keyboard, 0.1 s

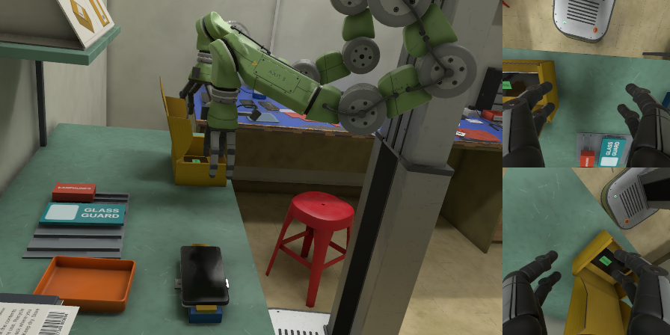R -110 368 1283, -3 98 -19, 83 -8 -56, 84, tips 19 -50 146, 18 50 147, -18 49 147, -18 -50 147. L -31 389 963, 0 100 1, 21 1 -98, 109, tips 19 67 147, 18 -59 147, -18 -59 147, -18 60 147. Base. Camera 1336, 5 38 92, 99 -13 0

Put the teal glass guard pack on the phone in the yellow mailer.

L> a23 r1 s11 x12 thumb 0 -4 0 index 0 1 0
